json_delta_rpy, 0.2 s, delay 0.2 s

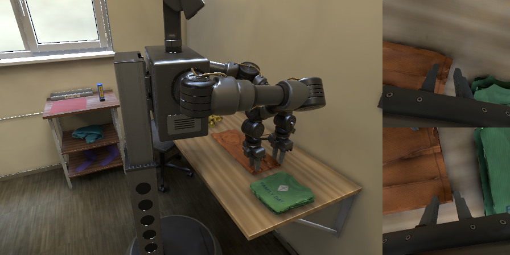R 398 -67 45, 17 3 -99, 16 -99 0, 32. L 533 -45 45, 0 0 -100, 16 -99 0, 32. Base. Camera -108 -895 723, 21 87 -45, 97 -24 -1

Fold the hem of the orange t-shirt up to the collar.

{"right": {"position": {"x": 0.2, "y": -0.2, "z": -1.4}, "rotation": {"roll": 0.4, "pitch": -0.3, "yaw": 0.0}}, "left": {"position": {"x": 0.1, "y": -0.2, "z": -2.4}}}
